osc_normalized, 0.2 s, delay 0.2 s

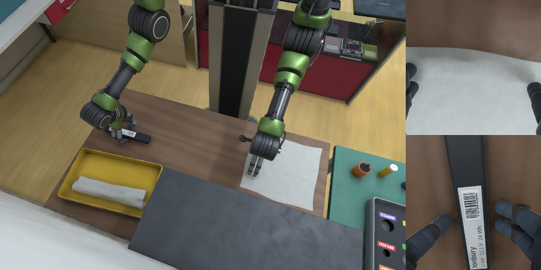R 385 -352 26, 1 0 -100, 100 -2 1, 50, tips 0 -34 145, 12 33 147, -12 33 147. L 341 192 27, 0 0 -100, -100 5 0, 126, tips 0 74 146, 12 -73 147, -12 -73 146. Base. Camera 763 120 902, -45 -16 -88, -29 96 -2

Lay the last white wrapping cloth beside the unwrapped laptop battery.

[0.000, 0.000, 0.000, 0.000, 0.000, 0.000, 0.19, 0.000, 0.000, 0.000, 0.000, 0.000, -0.008, 0.000, 0.000, 0.000, 0.000, 0.000, 0.000, 0.000, 0.000, 0.000, -1.00, 0.000, 0.000, 0.000, 0.000, 0.000, 0.000, 0.000, 0.000, 0.000, 0.000, 0.000, 0.000]
